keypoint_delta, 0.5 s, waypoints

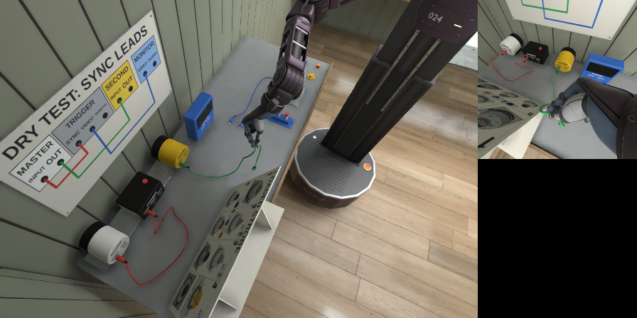R 74 630 409, 9 78 -62, -84 40 38, 0, tips 11 32 105, 20 38 104, 3 42 106, -8 36 47, -18 35 43. Base. Camera 1644, 4 87 49, 100 -5 0

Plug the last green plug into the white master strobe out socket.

R500500500t503518494i497495498m502491495r500500500l500500500 B500500500
